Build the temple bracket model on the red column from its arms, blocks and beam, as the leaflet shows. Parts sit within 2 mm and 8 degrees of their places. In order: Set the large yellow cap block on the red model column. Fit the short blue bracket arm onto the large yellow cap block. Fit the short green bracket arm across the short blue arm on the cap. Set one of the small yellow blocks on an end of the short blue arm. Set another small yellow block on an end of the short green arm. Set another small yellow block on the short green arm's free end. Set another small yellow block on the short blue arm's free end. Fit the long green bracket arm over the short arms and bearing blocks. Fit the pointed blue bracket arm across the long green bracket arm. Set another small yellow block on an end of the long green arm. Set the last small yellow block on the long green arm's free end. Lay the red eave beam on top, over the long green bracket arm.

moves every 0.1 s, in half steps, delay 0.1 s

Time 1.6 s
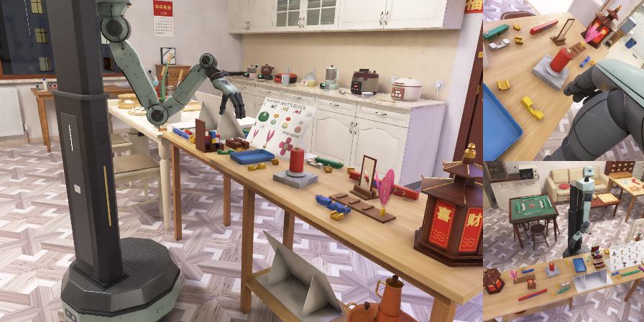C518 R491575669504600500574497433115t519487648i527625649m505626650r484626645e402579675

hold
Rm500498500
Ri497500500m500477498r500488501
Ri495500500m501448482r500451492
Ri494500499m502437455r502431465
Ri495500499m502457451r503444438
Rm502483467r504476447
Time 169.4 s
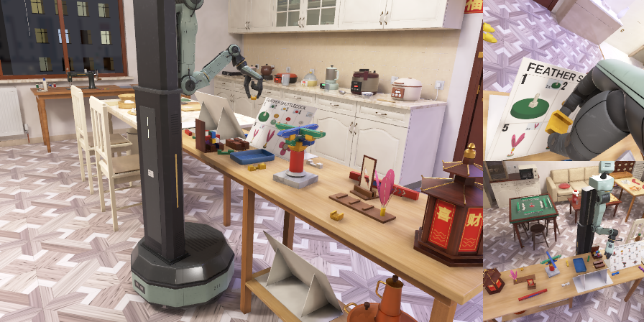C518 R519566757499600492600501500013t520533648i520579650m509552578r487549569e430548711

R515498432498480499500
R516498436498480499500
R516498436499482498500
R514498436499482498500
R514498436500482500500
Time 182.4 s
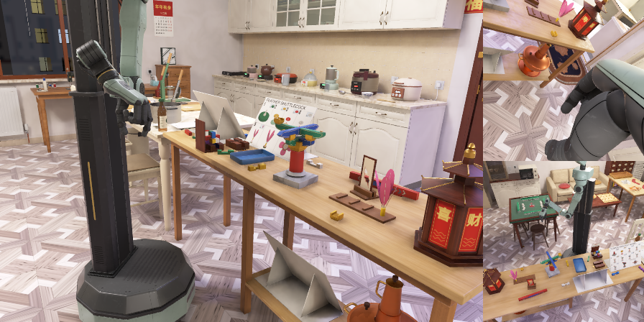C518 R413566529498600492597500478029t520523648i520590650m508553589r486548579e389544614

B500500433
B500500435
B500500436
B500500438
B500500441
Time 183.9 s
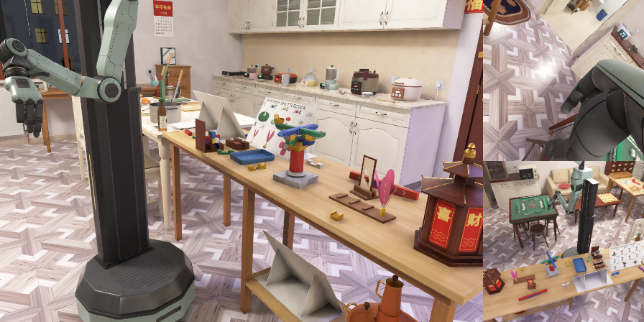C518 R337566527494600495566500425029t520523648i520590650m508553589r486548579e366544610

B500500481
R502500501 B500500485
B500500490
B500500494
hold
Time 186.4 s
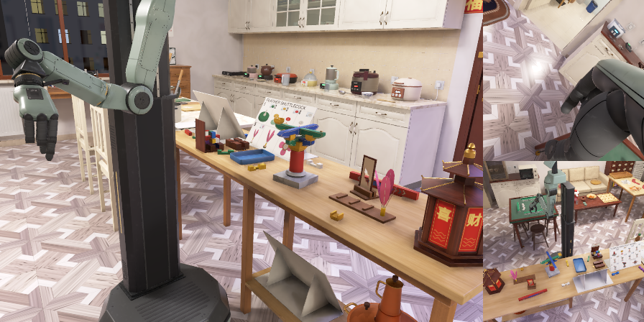C518 R379566468494600495561500420029t520523648i520590650m508553589r486548579e414544549

B566500500
B566500500
B565500499
B565500499
B564500500
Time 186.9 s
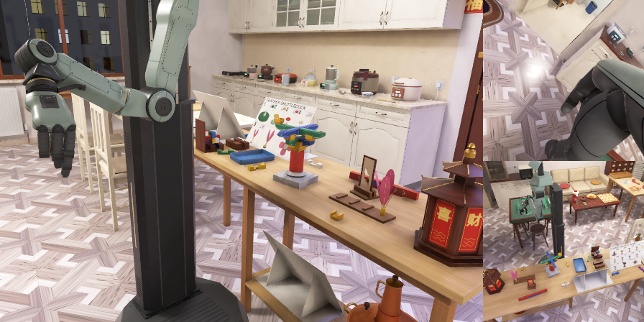C518 R402566440494600495561500420029t520523648i520590650m508553589r486548579e437544521

B562500500
B560500500
B558500500
B555500500
B552500499
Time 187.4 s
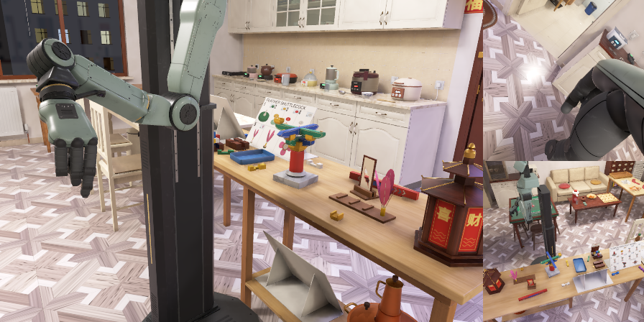C518 R424566414494600495560500420029t520523648i520590650m508553589r486548579e459544495

B549500499
B545500500
B542500500
B538500500
B534500500
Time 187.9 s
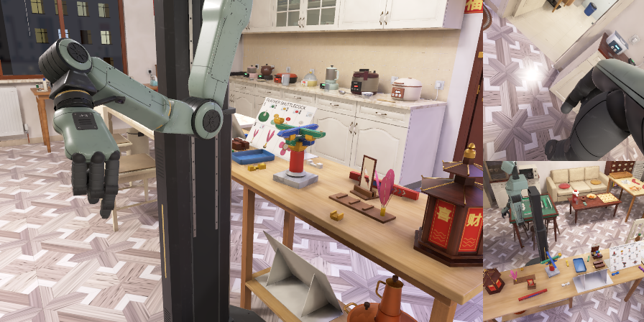C518 R440566394494600495560500420029t520523648i520590650m508553589r486548579e475544474

B530500500
B525500500
B520500500
B516500500
B511500500
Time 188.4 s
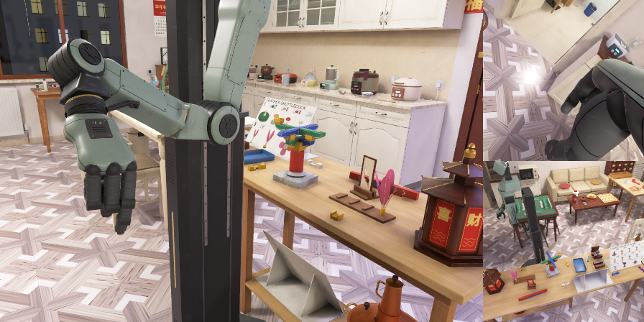C518 R450566382493600495560500420029t520523648i520590650m508553589r486548579e485544462

B506500500
B502500501
B500500508
B499500518
B499500527
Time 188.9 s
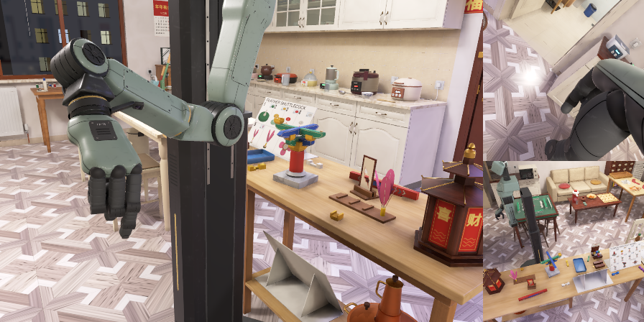C518 R453566379494600495561500421029t520523648i520590650m508553589r486548579e488544460

R504500499 B500500536
B500500544
B500500551
B500500556
B500500561
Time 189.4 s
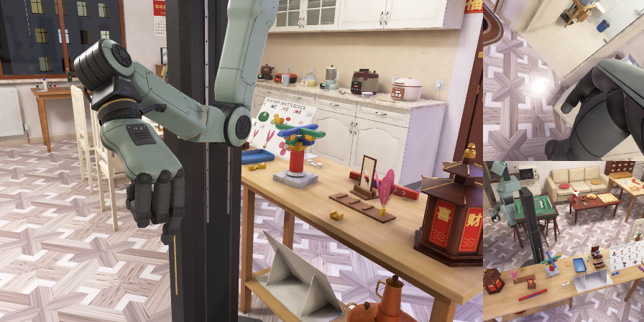C518 R471566374494600494572500430029t520523648i520590650m508553589r486548579e493544459

R502498499 B500500563
B500500564
B500500563
B500500562
B500500559
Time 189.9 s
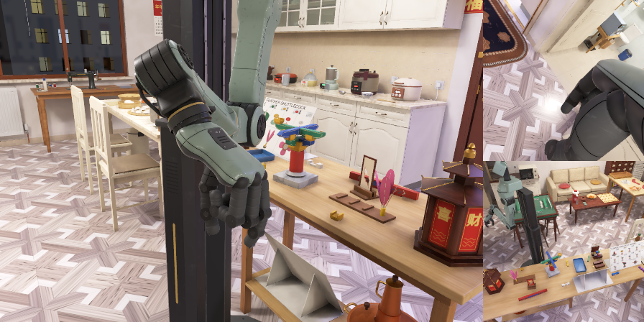C518 R501566372496600493586500450029t520523648i520590650m508553589r486548579e502544460

B500500554
B500500548
B500500541
R498500501 B500500532
B500500523
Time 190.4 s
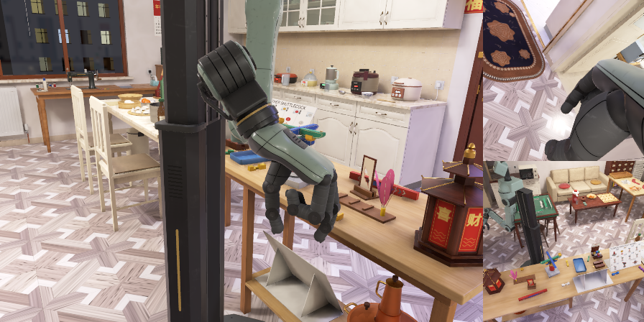C518 R526566375497600492595500468029t520523648i520590650m508553589r486548579e510544462

B500500514
R498500501
hold
hold
hold
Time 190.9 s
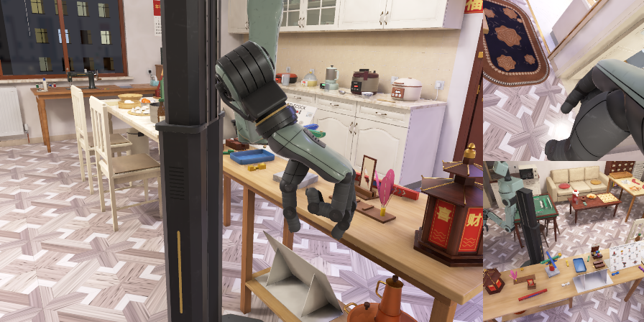C518 R531566377498600492596500472029t520523648i520590650m508553589r486548579e511544462

R500500500
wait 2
R500502500
R500510500e500510500
R500524500e500526500
R501538502e500538500
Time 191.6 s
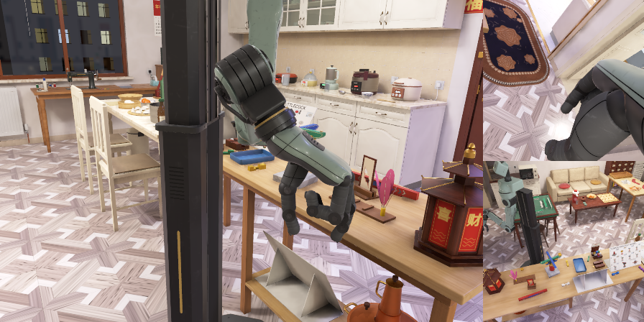C518 R531568377498600492596500472029t520523648i520590650m508553589r486548579e511545462

R500548500e501542504
R500550500e501542504
R500544500e501542502
R500540500e500542500
R500540500e500542500
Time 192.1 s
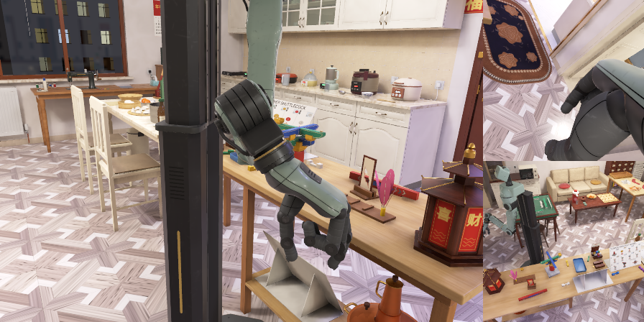C518 R531581377498600492596500472029t520523648i520590650m508553589r486548579e511556463

R500540500e500542500
R500540500e500542500
R500538500e499542498
R500532500e499540496
R500520500e499530496
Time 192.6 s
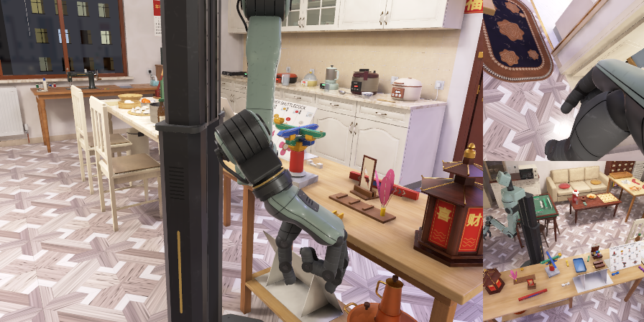C518 R531592377498600492596500472029t520523648i520590650m508553589r486548579e511567463

hold
hold
hold
hold
hold
R507504517500494500500
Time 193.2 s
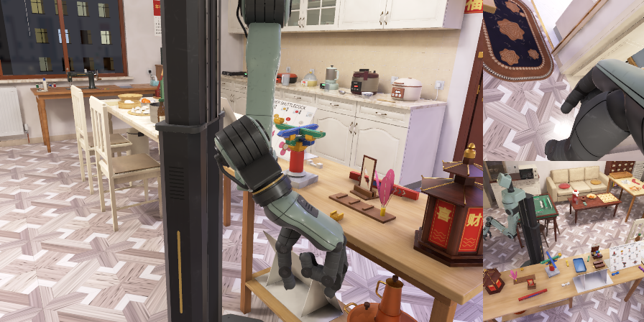C518 R531593377498600492596500472029t520523648i520590650m508553589r486548579e511571462

R514506538498488501500
R524510560494480502500
R533514578494472502500
R542520594492462500500
R548524603492456500500
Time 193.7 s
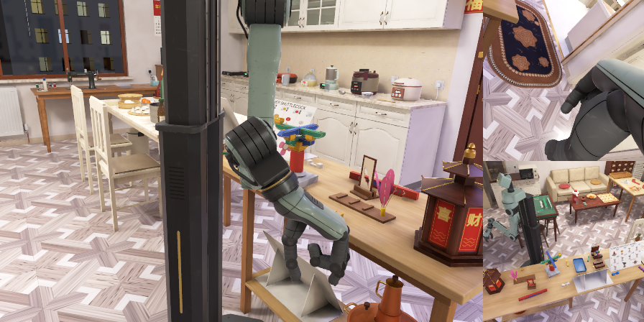C518 R536595389498599489599500486029t520523648i520590650m508553589r486548579e513574472

R551524605491450498500
R551522605491448498500
R547522599491446496500
R544522596490446494500
R543522592492446494500
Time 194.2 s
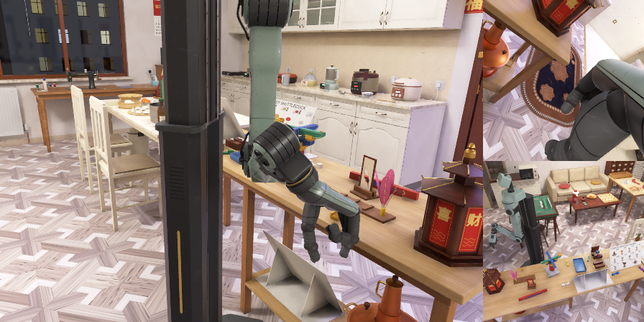C518 R550601416507598479594501533029t520523648i520590650m508553589r486548579e515576493

R543520590492446494500
R542520586494448491500
R541520584493448489500
R539520583495446489500
R538520581495446489500
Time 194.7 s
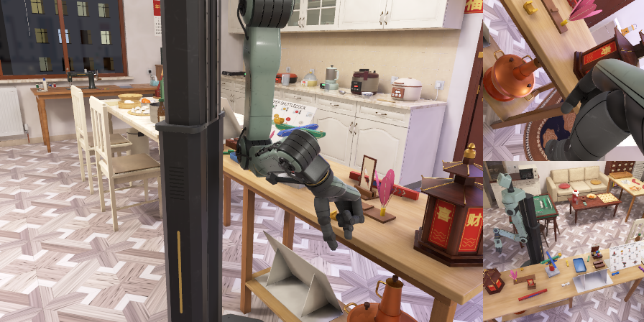C518 R563607441524595478567501574029t520523648i520590650m508553589r486548579e512575507

R540520580497446488500
R540518580497446488500
R541520582499446488500
R542520582501446487500
R542520582501446487500
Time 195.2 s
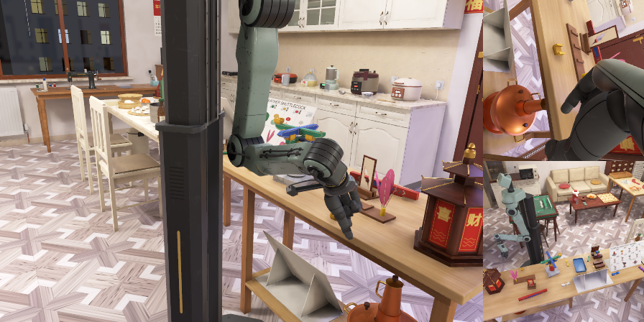C518 R574612464541591490522501598029t520523648i520590650m508553589r486548579e505574510

R541520584501448487500
R536518588503448487500
R531516593505448488500
R521516596508450490500
R516514599508452490500
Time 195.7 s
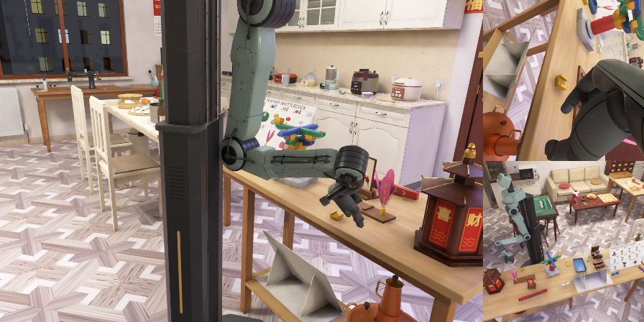C518 R585617489549586513473501596029t520523648i520590650m508553589r486548579e501574504

R506512602508454490500
R497508604508456490500
R490506594508462492500
R486504578507470494500
R489502559505478497500
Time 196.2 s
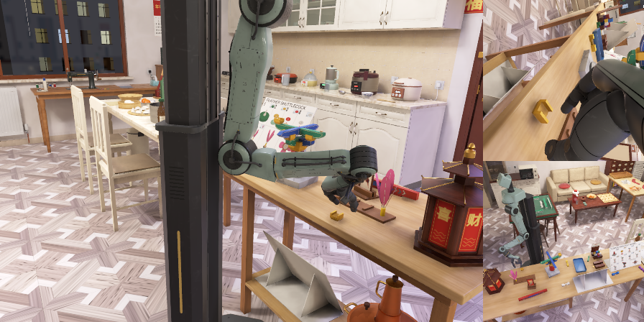C518 R585620517546581537436501577029t520523648i520590650m508553589r486548579e499574497

R492502541504486499500
R495500522504492499500
R498500509
hold
hold
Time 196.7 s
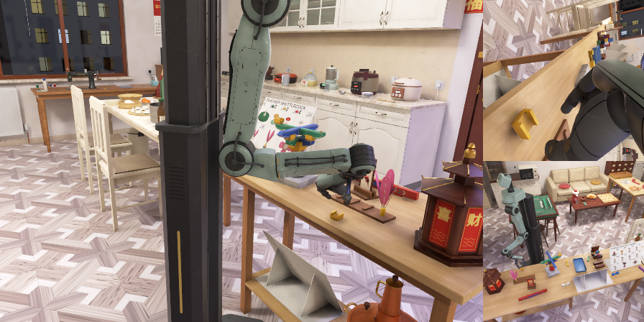C518 R583620528542579545427500569029t520523648i520590650m508553589r486548579e499574495

R500498500
R500484508
R499466521
R497444534
R491426544
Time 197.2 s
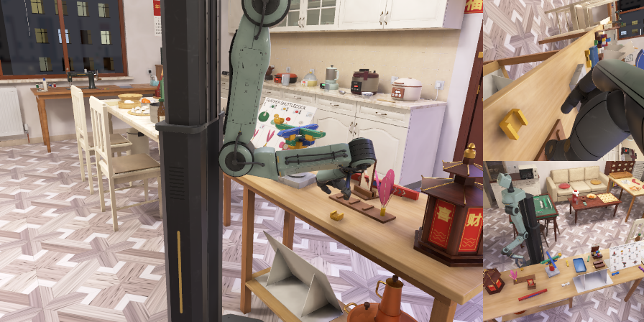C518 R583615531542579544427500569029t520523648i520590650m508553589r486548579e499574495

R479412555
R469404564
R462404566
R459410565
R461426556
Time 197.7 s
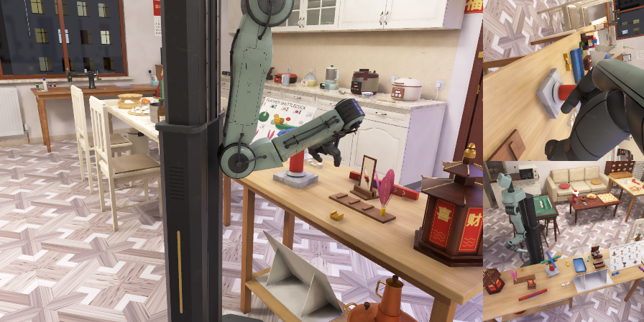C518 R576590547543579543428501569029t520523648i520590650m508553589r486548579e498574490

R466442544
R475458531
R484474519
R492488510
hold
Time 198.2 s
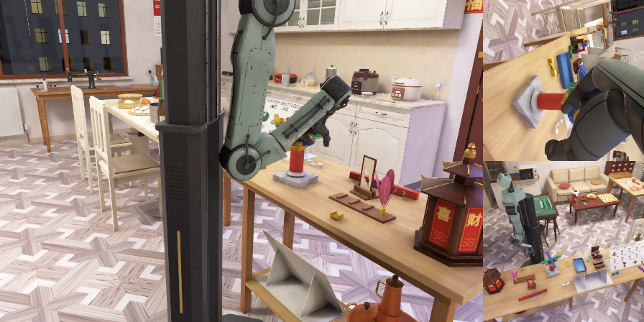C518 R569577556543579544428501569029t520523648i520590650m508553589r486548579e501575488

hold
hold
B500500499
B500500494
B500500487
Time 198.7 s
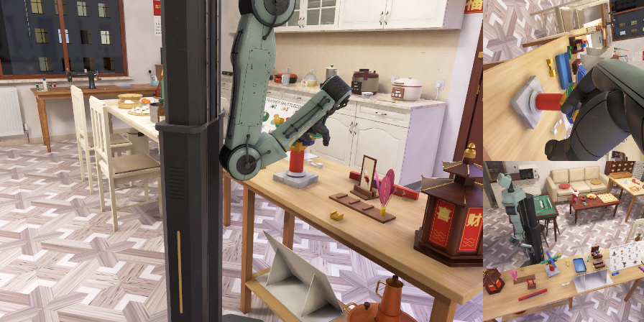C518 R569577556543579545428500569029t520523648i520590650m508553589r486548579e501575488

B500500480
B500500473
R499498498 B500500467
B500500461
B500500456
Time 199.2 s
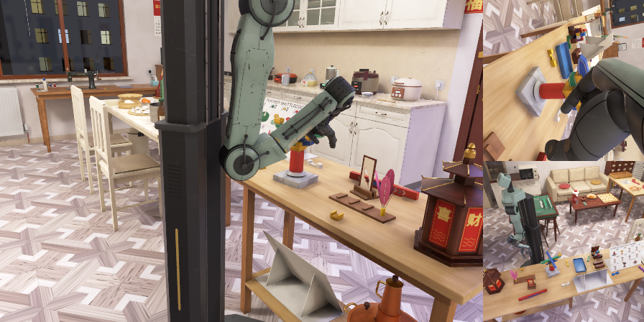C518 R574577549547579540435500576029t520523648i520590650m508553589r486548579e500575487

R502500499 B500500451
B500500447
B500500442
B500500439
B500500437
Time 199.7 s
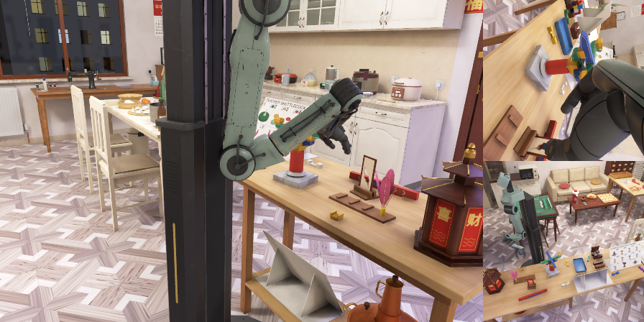C518 R583577532554579530451500587029t520523648i520590650m508553589r486548579e498575487

B500500435
B500500433
B500500432
R500500500500502500500 B500500432
B500500433
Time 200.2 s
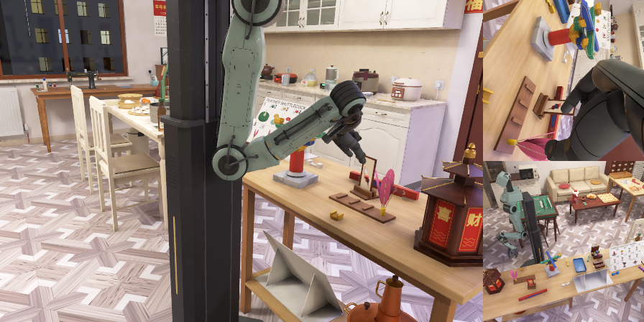C518 R589577509560579516475500597029t520523648i520590650m508553589r486548579e496575487

B500500434
B500500436
B500500439
B500500442
B500500446
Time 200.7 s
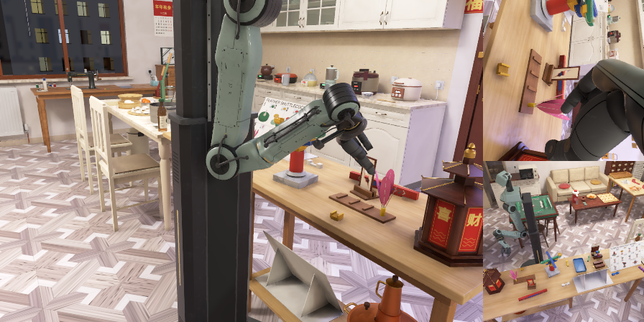C518 R589577486562579500500500600029t520523648i520590650m508553589r486548579e493575487

B500500451
B500500456
B500500461
B500500467
B500500473
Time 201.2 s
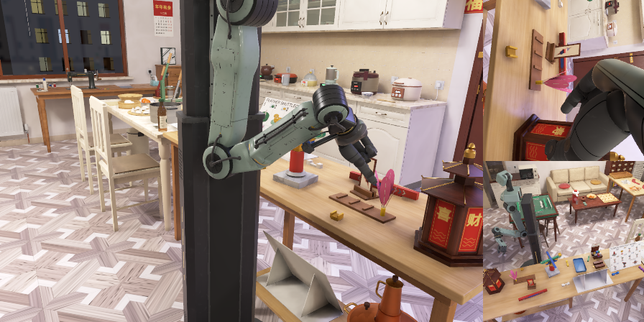C518 R585577470561579490517500599029t520523648i520590650m508553589r486548579e491575488

B500500480
R501500502 B500500486
R501500502500498500500 B500500493
hold
hold
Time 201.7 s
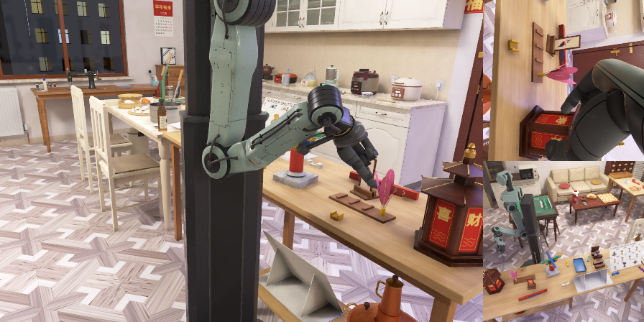C518 R583577465560579487522500598029t520523648i520590650m508553589r486548579e490575488

R501502502
R502510514500496500500
R501520529500490500500
R502532547500482500500
R502544562500474500500
R501554574500466500500
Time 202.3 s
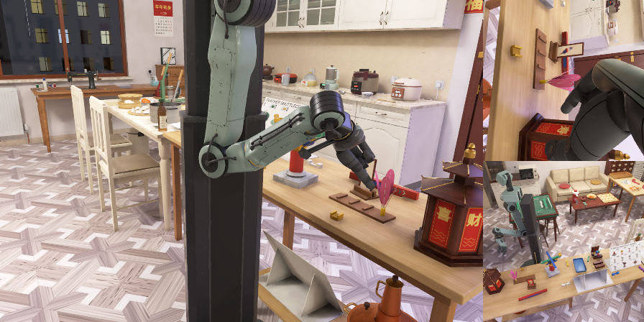C518 R584582472561579491514500599029t520523648i520590650m508553589r486548579e487574489

R499562583502458499500
R500566587502452499500
R500566587502450499500
R500564587502448499500
R500564587502450499500
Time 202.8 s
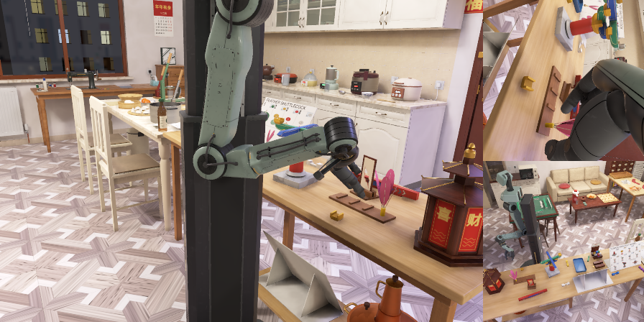C518 R585598495560579515475501597029t520523648i520590650m508553589r486548579e484574485

R500564585502452499500
R499560583501456502500
R500550570501466502500
R500540556502476499500
R500528539502484499500
